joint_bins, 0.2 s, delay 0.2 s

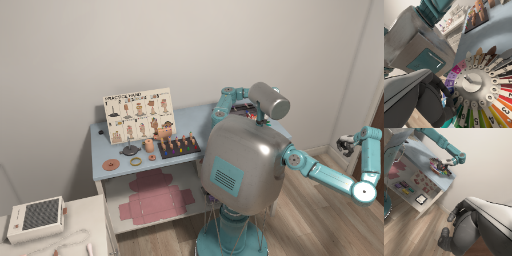R joints -16 83 68 121 119 -87 -24, 398 -357 166, 0 0 -100, 55 84 0, 8, tips 18 31 106, 18 64 108, 7 43 74. L joints 107 34 -83 92 126 -105 -100, 464 152 59, 1 -1 -100, 97 26 1, 0, tips 17 -35 107, 19 -54 108, 6 -44 69. Torso joints 130. Base. Camera -1009 -673 1221, 58 57 -58, 69 -72 -2

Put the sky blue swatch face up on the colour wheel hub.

128 128 128 128 128 128 128 20 128 128 128 128 128 128 128 128 128 128 128 128 128 128 128 128 0 128 129 128 128 126 129 128 128 128 128 128 128 128
